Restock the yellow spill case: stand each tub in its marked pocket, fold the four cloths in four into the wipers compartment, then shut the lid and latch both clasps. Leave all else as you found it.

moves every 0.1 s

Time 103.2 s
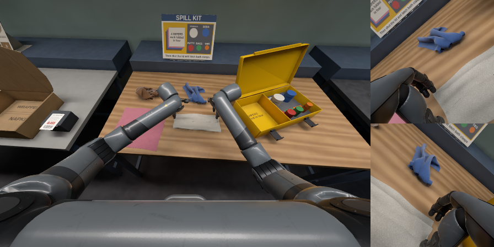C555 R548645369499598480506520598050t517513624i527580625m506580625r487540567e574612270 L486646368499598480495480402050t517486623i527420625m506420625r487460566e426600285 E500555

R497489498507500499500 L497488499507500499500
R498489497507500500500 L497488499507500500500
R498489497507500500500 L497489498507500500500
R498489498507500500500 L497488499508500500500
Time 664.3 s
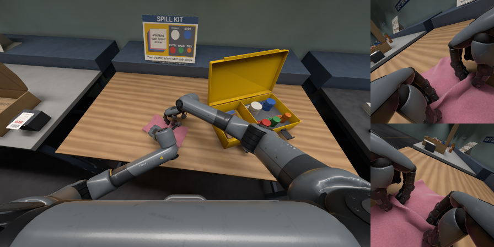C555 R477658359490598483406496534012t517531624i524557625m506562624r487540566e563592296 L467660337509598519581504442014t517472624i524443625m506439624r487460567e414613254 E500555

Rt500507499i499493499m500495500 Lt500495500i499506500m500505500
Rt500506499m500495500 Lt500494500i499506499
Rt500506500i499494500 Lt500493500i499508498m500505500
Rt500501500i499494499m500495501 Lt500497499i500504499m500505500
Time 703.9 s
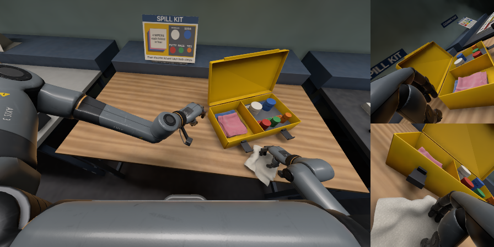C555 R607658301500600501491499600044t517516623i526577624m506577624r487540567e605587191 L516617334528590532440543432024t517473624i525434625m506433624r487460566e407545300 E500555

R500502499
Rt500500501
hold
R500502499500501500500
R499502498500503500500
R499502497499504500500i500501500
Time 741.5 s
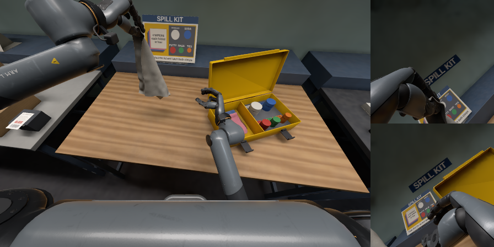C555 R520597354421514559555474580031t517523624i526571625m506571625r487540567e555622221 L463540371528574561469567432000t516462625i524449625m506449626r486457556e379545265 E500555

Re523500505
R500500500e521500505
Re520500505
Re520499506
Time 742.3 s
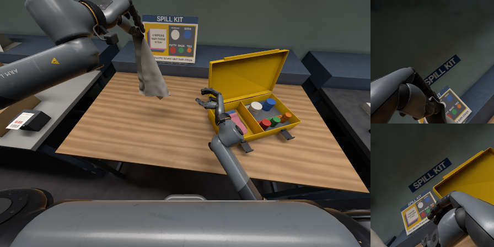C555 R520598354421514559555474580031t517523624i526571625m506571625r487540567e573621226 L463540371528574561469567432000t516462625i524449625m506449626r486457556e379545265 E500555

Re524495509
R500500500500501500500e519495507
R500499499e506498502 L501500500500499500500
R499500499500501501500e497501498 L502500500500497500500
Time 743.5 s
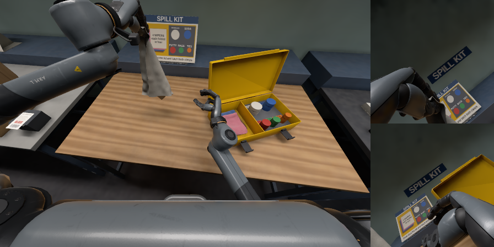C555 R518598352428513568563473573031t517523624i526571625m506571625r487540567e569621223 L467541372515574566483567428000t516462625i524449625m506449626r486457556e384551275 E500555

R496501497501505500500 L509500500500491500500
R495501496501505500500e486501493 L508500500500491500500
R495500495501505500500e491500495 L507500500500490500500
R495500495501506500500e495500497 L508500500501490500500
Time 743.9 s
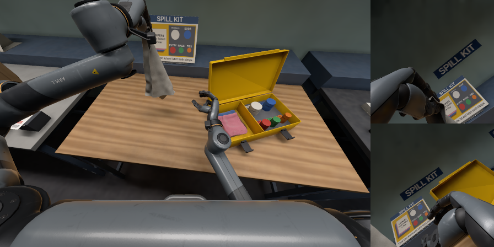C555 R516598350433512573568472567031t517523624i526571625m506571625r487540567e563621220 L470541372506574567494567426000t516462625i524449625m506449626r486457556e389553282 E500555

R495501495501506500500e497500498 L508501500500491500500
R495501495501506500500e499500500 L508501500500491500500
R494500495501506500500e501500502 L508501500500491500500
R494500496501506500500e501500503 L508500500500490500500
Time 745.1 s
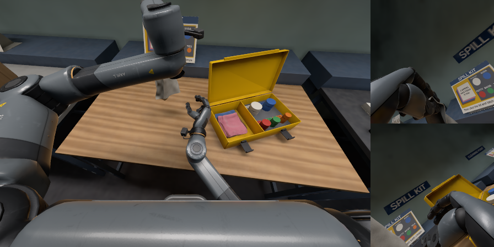C555 R510599345456509589584470544031t517523624i526571625m506571625r487540567e561622223 L479542372477573564524568431000t516462625i524449625m506449626r486457556e413553303 E500555

R494501496501506500500e497501506 L507501501500491500500
R495501496501505500500e497501507 L508500501500491500500
R495501496501505500500e497501506 L508501501500490500500
R496500496501505500500e497501507 L517500499e518474508
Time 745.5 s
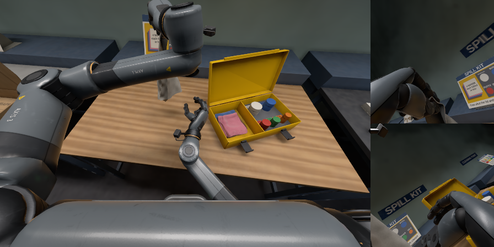C555 R508599344463507592587469538031t517523624i526571625m506571625r487540567e560622226 L482542373470573561532568434000t516462625i524449625m506449626r486457556e422552307 E500555

R496500497501505500500e497501507 L519501499500495501500e510432501
R496500497501504500500e498500507 L504499500501491501500e508416493
R496500496500503500500e499500507 L496498501500489499500e511442492
R496500497500503500500e499501507 L500500501499491499500e516470496
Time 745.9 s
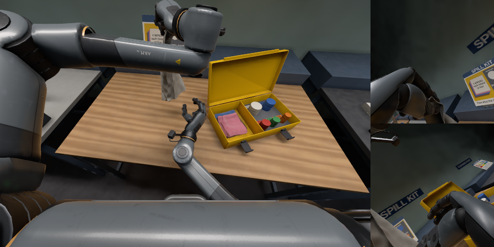C555 R506599342470506595590469531031t517523624i526571625m506571625r487540567e559623229 L485543373461572557541569440000t516462625i524449625m506449626r486457556e426525306 E500555

R497501499500503500500e499501508 L505501501499493500500e518478497
R498501499500503500500e500500508 L506500501500495500500e517479497
R499500498501503500500e501500508 L505500500500495500500e514483497
R498499498e502500508 L504500499500496500500e512488498
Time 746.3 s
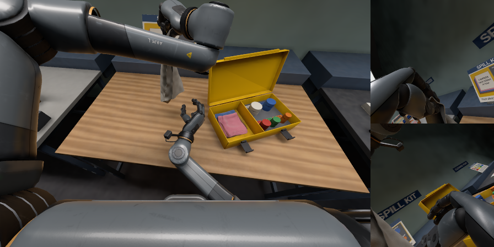C555 R505599341474505596591469526031t517523624i526571625m506571625r487540567e559623232 L487543373456573553546569444000t516462625i524449625m506449626r486457556e434516304 E500555

R498500498500501500500e503500507 L502499500500497500500e509492498
R499500499500501500500e502500506 Le505494499
Re501500504 L501500500
hold
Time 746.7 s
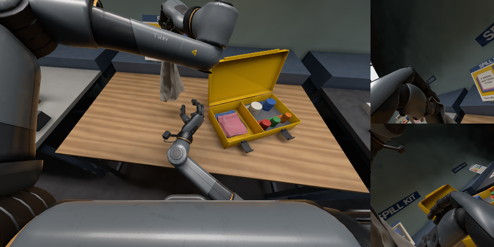C555 R505599341475505597592469525031t517523624i526571625m506571625r487540567e560623235 L488543373455573552548569445000t516462625i524449625m506449626r486457556e437514304 E500555

hold
hold
hold
hold
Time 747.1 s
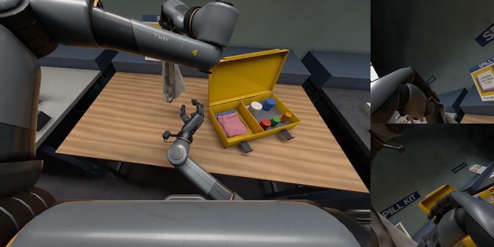C555 R505599341475505597592469525031t517523624i526571625m506571625r487540567e560623235 L488543373455573552548569445000t516462625i524449625m506449626r486457556e437514304 E500555

hold
R500500500
hold
hold
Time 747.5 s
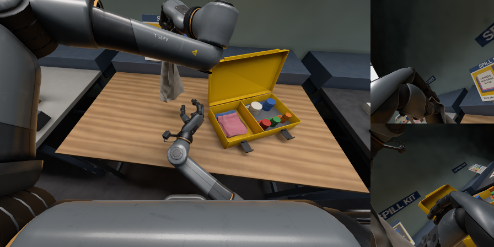C555 R505599341475505597592469525031t517523624i526571625m506571625r487540567e560623235 L488543373455573552548569445000t516462625i524449625m506449626r486457556e437514304 E500555

hold
hold
hold
hold
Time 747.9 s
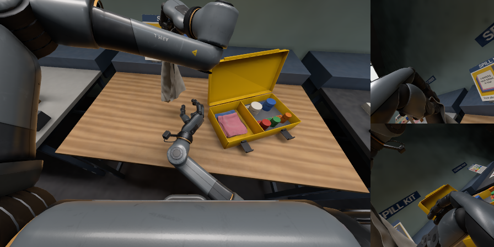C555 R505599341475505597592469525031t517523624i526571625m506571625r487540567e560623235 L488543373455573552548569445000t516462625i524449625m506449626r486457556e437514304 E500555

hold
hold
hold
hold
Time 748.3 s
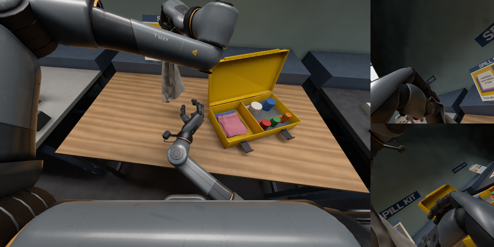C555 R505599341475505597592469525031t517523624i526571625m506571625r487540567e561623235 L488543373455573552548569445000t516462625i524449625m506449626r486457556e437514304 E500555

hold
hold
hold
hold
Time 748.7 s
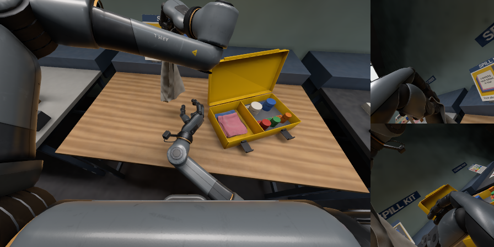C555 R505599341475505597592469525031t517523624i526571625m506571625r487540567e561623235 L488543373455573552548569445000t516462625i524449625m506449626r486457556e437514304 E500555

hold
hold
hold
hold
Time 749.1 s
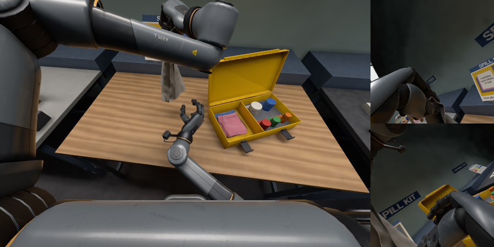C555 R505599341475505597592469525031t517523624i526571625m506571625r487540567e561623235 L488543373455573552548569445000t516462625i524449625m506449626r486457556e437514304 E500555

hold
hold
hold
hold
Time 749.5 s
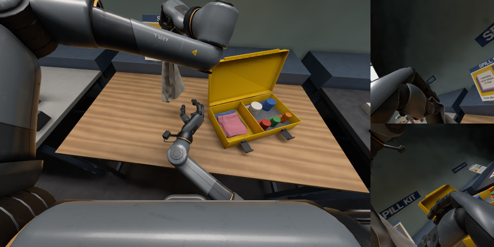C555 R505599341475505597592469525031t517523624i526571625m506571625r487540567e561623235 L488543373455573552548569445000t516462625i524449625m506449626r486457556e437514304 E500555

hold
hold
hold
hold
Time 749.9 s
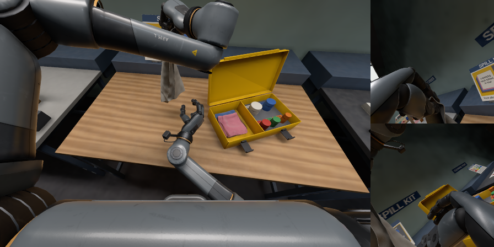C555 R505599341475505597592469525031t517523624i526571625m506571625r487540567e561623235 L488543373455573552548569445000t516462625i524449625m506449626r486457556e437514304 E500555

hold
hold
hold
hold
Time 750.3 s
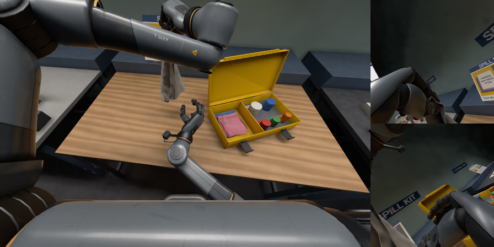C555 R505599341475505597592469525031t517523624i526571625m506571625r487540567e561623235 L488543373455573552548569445000t516462625i524449625m506449626r486457556e437514304 E500555

hold
hold
hold
hold
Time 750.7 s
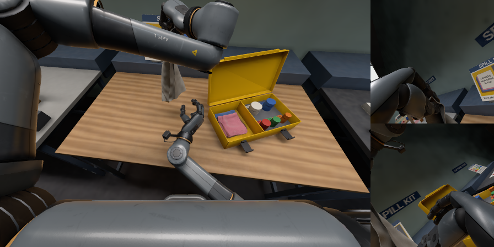C555 R505599341475505597592469525031t517523624i526571625m506571625r487540567e561623235 L488543373455573552548569445000t516462625i524449625m506449626r486457556e437514304 E500555

hold
hold
hold
hold
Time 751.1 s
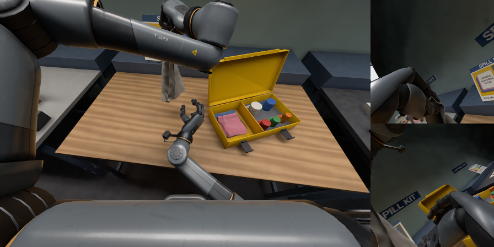C555 R505599341475505597592469525031t517523624i526571625m506571625r487540567e561623235 L488543373455573552548569445000t516462625i524449625m506449626r486457556e437514304 E500555

hold
hold
hold
hold
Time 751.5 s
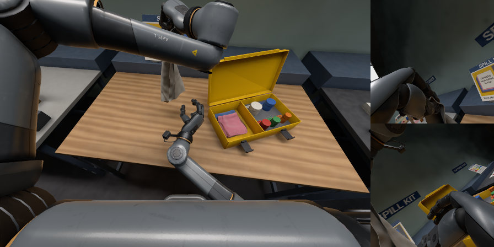C555 R505599341475505597592469525031t517523624i526571625m506571625r487540567e561623235 L488543373455573552548569445000t516462625i524449625m506449626r486457556e437514304 E500555

hold
hold
hold
R497500504e499500507
R494501508e499499514
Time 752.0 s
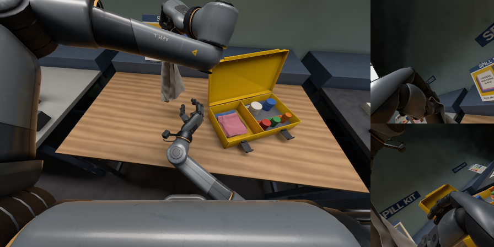C555 R504599342475505597592469525031t517523624i526571625m506571625r487540567e560623236 L488543373455573552548569445000t516462625i524449625m506449626r486457556e437514304 E500555

R492502512e499498520
R491502514e500498524
R491502514e500497526
R491502514e496497520
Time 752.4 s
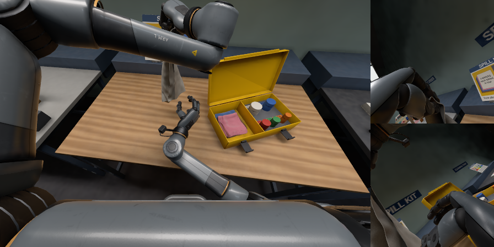C555 R500600348475505597592469525031t517523624i526571625m506571625r487540567e560622246 L488543373455573552548569445000t516462625i524449625m506449626r486457556e437514304 E500555

R491502514e491498514
R490501513e490498512
R490501511
R491501509
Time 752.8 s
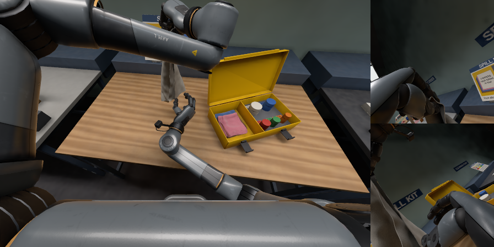C555 R496601353476505597592469525031t517523624i526571625m506571625r487540567e556621251 L488543373455573552548569445000t516462625i524449625m506449626r486457556e437514304 E500555

R492501507
R492501506 L500500500
R494501506
R495501507
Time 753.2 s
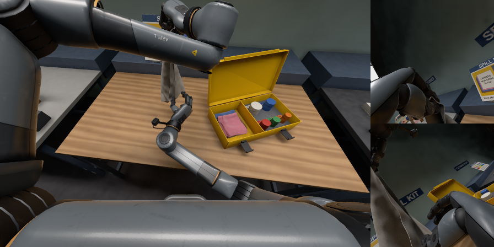C555 R493601356475505597592469525031t517523624i526571625m506571625r487540567e553620254 L488543373455573552548569445000t516462625i524449625m506449626r486457556e437514304 E500555

R497500508
R499500509
R500500509
R501501508
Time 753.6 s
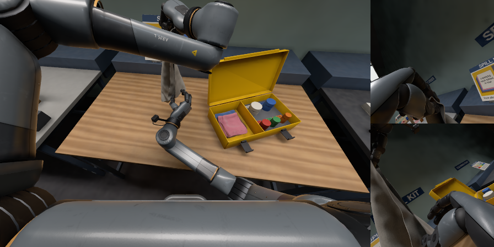C555 R492601360475505597592469525031t517523624i526571625m506571625r487540567e551619257 L488543373455573552548569445000t516462625i524449625m506449626r486457556e437514304 E500555

R503501507
R503500506
R502500503
R501500501
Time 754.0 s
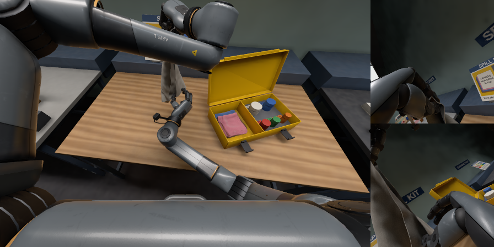C555 R493602362475505597592469525031t517523624i526571625m506571625r487540567e552619258 L488543373455573552548569445000t516462625i524449625m506449626r486457556e437514304 E500555

hold
hold
hold
hold
hold
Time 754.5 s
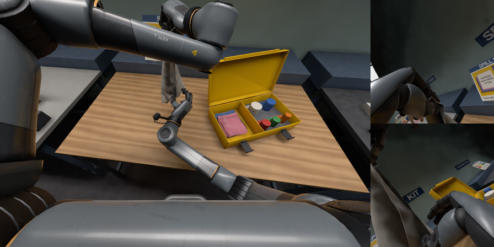C555 R493602362475505597592469525031t517523624i526571625m506571625r487540567e552619258 L488543373455573552548569445000t516462625i524449625m506449626r486457556e437514304 E500555

hold
hold
hold
hold
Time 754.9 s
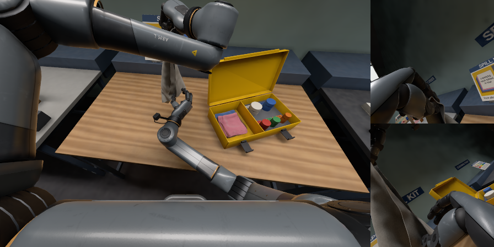C555 R493602362475505597592469525031t517523624i526571625m506571625r487540567e552619258 L488543373455573552548569445000t516462625i524449625m506449626r486457556e437514304 E500555

hold
hold
hold
hold
R501500502
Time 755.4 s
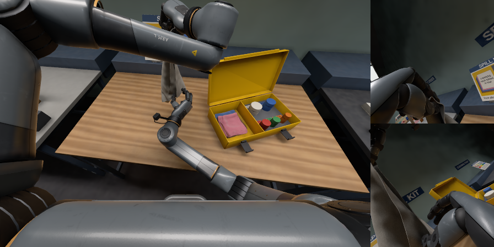C555 R493602362475505597592469525031t517523624i526571625m506571625r487540567e552619258 L488543373455573552548569445000t516462625i524449625m506449626r486457556e437514304 E500555

R502501505
R503501506
R503500505
R502500503
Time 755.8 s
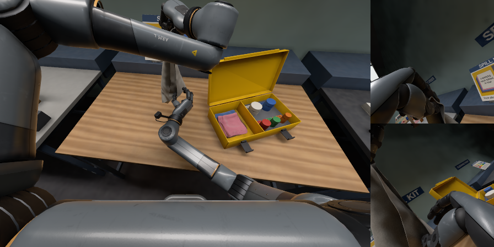C555 R494602364475505597592469525031t517523624i526571625m506571625r487540567e552618259 L488543373455573552548569445000t516462625i524449625m506449626r486457556e437514304 E500555

hold
hold
hold
hold
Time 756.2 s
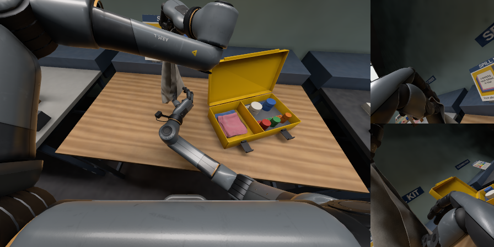C555 R495602365475505597592469525031t517523624i526571625m506571625r487540567e552618260 L488543373455573552548569445000t516462625i524449625m506449626r486457556e437514304 E500555

Rt500503500i500499500m500499500
Rt500507500i500495500m500494500
hold
Rt500506500i499495500m500494500
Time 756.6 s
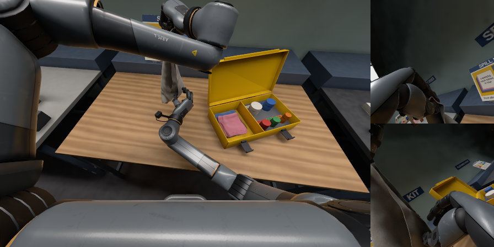C555 R495602365475505597592469525024t517527624i525568625m506567625r487540567e552618259 L488543373455573552548569445000t516462625i524449625m506449626r486457556e437514304 E500555

Rt500506500i499495500m500494500
Rt500506500i499495500m500494500
Rt500506500i499494500m500494500
Rt500506500i499494500m500494500
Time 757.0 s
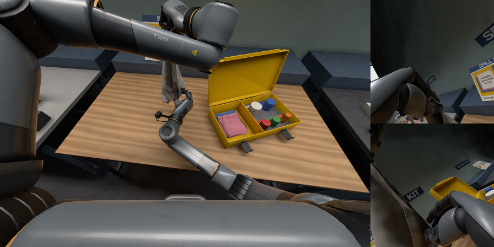C555 R495602365475505597592469525010t517534624i525562625m506560625r487540567e552618259 L488543373455573552548569445000t516462625i524449625m506449626r486457556e437514304 E500555

Rt500506500i499494500m500494500
Rt500507499i499494499m500494499
Rt500507499i499493499m500494499
Rt500506499m500493499
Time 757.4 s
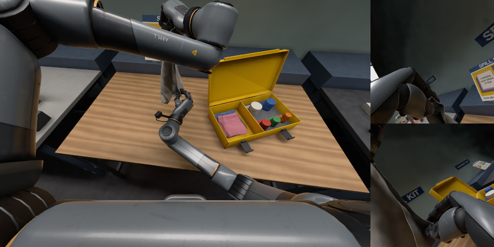C555 R495602365475505597592469525000t517539625i524556625m506554626r487540567e552618259 L488543373455573552548569445000t516462625i524449625m506449626r486457556e437514304 E500555

Rt500503499i499493499m500493499
Rt501510497i500494498m500495497r500500499
Rt502518494i499491496m500492495r500500497
Rt502525492i499489496m500490494
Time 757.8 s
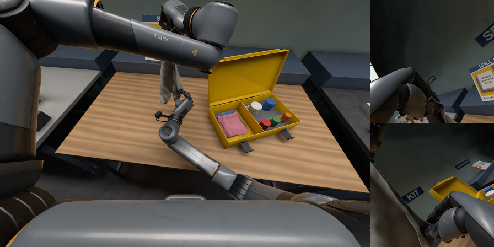C555 R495602365475505597592469525000t517538625i524555626m506553626r487540566e552618259 L488543373455573552548569445000t516462625i524449625m506449626r486457556e437514304 E500555

Rt502524491i499488495r500500497
Rr500500497
Rr500500497
Rt503522492r500500497
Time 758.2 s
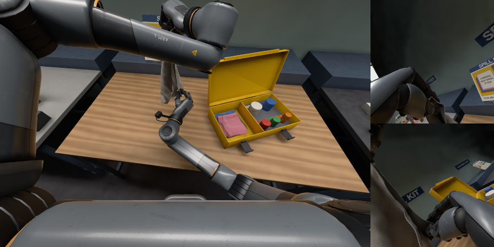C555 R495602365475505597592469525000t516541624i524555626m506553626r487540562e552618259 L488543373455573552548569445000t516462625i524449625m506449626r486457556e436514304 E500555

Rr500500497
hold
Rr500501498
hold
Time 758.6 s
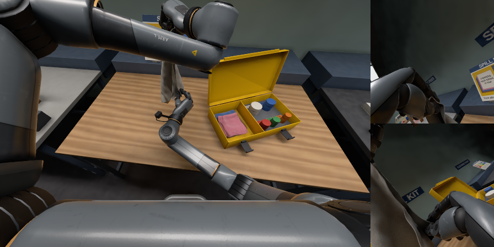C555 R495602365475505597592469525000t517541625i524555626m506553626r487540559e552618259 L488543373455573552548569445000t516462625i524449625m506449626r486457556e437514304 E500555

Rr500501499
Rr500501499
Rr500501499
Rr500501499
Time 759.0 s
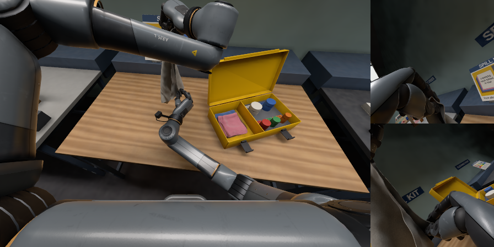C555 R495602365475505597592469525000t517541625i524555626m506553626r487542557e552618259 L488543373455573552548569445000t516462625i524449625m506449626r486457556e437514304 E500555

Rr500501499
hold
hold
hold
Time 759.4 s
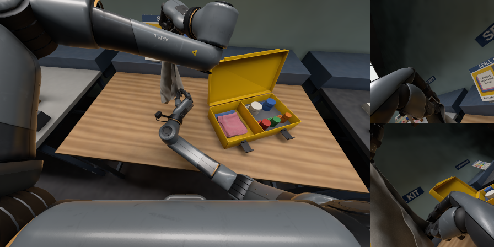C555 R495602365475505597592469525000t517541625i524555626m506553626r486543556e552618259 L488543373455573552548569445000t516462625i524449625m506449626r486457556e437514304 E500555

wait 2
R501499499499500499500 L499500500499501499500
R501498499498499498500 L497500500499503498500e493494496
R502497498498499497500 L495501500498505496500
R503497497497498497500 L494502500497507495500
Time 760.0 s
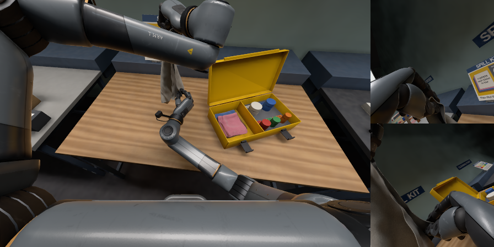C555 R495602364475508596591467527000t517541625i524555626m506553626r486543556e553619259 L487543374459575552548566442000t516462625i524449625m506449626r486457556e433512303 E500555

R504496497496497496500 L493502500496508495500
R506495497495497494500 L492502501496509495500
R506495497495498494500e511502496 L492502501497509494500
R506495496495497494500e513500499 L492503500497509494500
